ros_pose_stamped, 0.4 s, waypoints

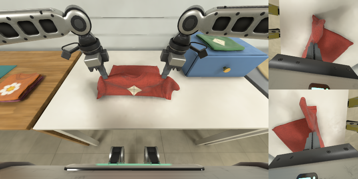R 426 -139 930, 1 10 -99, -100 10 0, 2. L 423 136 931, 1 -10 -99, 99 15 0, 2. Base. Head 0 52. Camera 115 0 1215, 62 0 -78, 0 -100 0
right_pose: {position: {x: 0.4264, y: -0.1390, z: 0.9299}, orientation: {x: -0.672, y: 0.739, z: 0.035, w: 0.036}}
right_gripper: {position: 0.0021}
left_pose: {position: {x: 0.4227, y: 0.1355, z: 0.9310}, orientation: {x: 0.651, y: 0.757, z: -0.034, w: 0.038}}
left_gripper: {position: 0.0023}
base: {forward: 0.0000, left: 0.0000, turn_left: 0.000}
head: {pan: 0.001, tilt: 0.900}

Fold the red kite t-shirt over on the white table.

right_pose: {position: {x: 0.3992, y: -0.1413, z: 0.9556}, orientation: {x: -0.694, y: 0.717, z: 0.047, w: 0.046}}
right_gripper: {position: 0.0000}
left_pose: {position: {x: 0.3988, y: 0.1359, z: 0.9570}, orientation: {x: 0.692, y: 0.719, z: -0.049, w: 0.049}}
left_gripper: {position: 0.0000}
base: {forward: -0.0001, left: 0.0000, turn_left: 0.000}
